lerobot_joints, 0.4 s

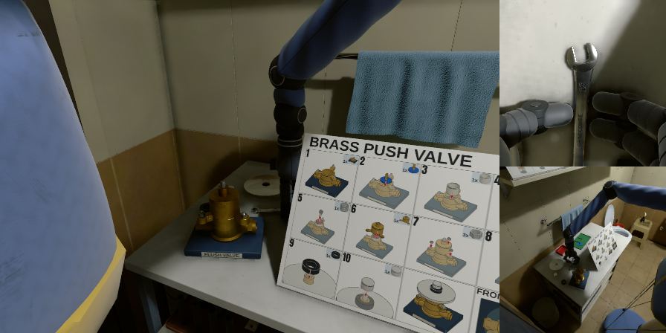R joints 88 17 -128 83 -53 3 -43, 786 -85 804, -3 -1 -100, -94 -35 3, 18, tips 0 -22 159, 15 19 160, -15 19 160. Torso joints 870. Camera 69 -281 1276, 84 36 -42, 37 -93 -4
{"j1.pos": 87.6, "j2.pos": 16.5, "j3.pos": -128.0, "j4.pos": 82.7, "j5.pos": -52.6, "j6.pos": 3.4, "j7.pos": -42.9, "grip.pos": 12, "thumb_x.pos": 0.0, "thumb_y.pos": -21.7, "thumb_z.pos": 158.6, "index_x.pos": 15.2, "index_y.pos": 19.0, "index_z.pos": 160.4, "middle_x.pos": -15.2, "middle_y.pos": 18.7, "middle_z.pos": 160.2, "t1.pos": 870.2}

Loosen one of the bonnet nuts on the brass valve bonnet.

{"j1.pos": 88.6, "j2.pos": 17.0, "j3.pos": -127.6, "j4.pos": 83.9, "j5.pos": -53.3, "j6.pos": 3.5, "j7.pos": -42.4, "grip.pos": 14, "thumb_x.pos": 0.0, "thumb_y.pos": -23.6, "thumb_z.pos": 158.7, "index_x.pos": 15.2, "index_y.pos": 21.7, "index_z.pos": 160.5, "middle_x.pos": -15.2, "middle_y.pos": 22.0, "middle_z.pos": 160.2, "t1.pos": 870.2}
